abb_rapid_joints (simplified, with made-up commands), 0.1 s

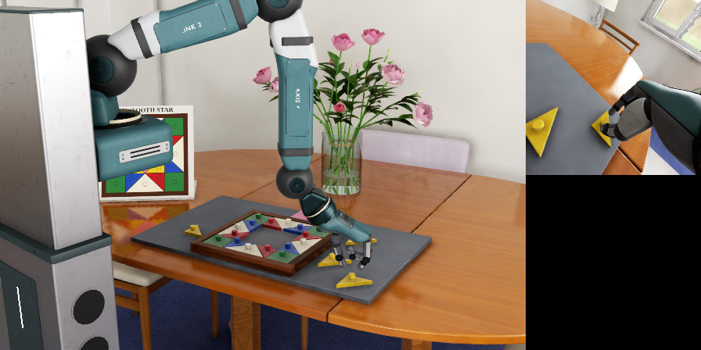R joints 43 63 118 -39 25, 429 -311 761, 23 13 -97, 46 -89 -1, 11, tips 15 28 124, 15 65 126, 7 44 74. Torso joints 703. Base. Camera -628 -1034 1338, 70 65 -29, 68 -73 -1
MoveAbsJ [43.4,62.7,117.6,-39.0,24.5], v10, fine, tool0;
g_MoveTo 11.0;
Set_thumb [14.9,28.4,124.3];
Set_index [15.4,65.0,125.8];
Set_middle [6.6,43.9,74.0];
Set_torso [703.1];
Set_base [0.0,0.0,0.0];

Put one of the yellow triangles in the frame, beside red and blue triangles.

MoveAbsJ [43.3,63.3,117.1,-39.2,24.5], v30, fine, tool0;
g_MoveTo 11.6;
Set_thumb [15.1,28.6,124.4];
Set_index [15.3,65.3,125.9];
Set_middle [6.5,44.0,74.2];
Set_base [0.3,0.0,0.0];
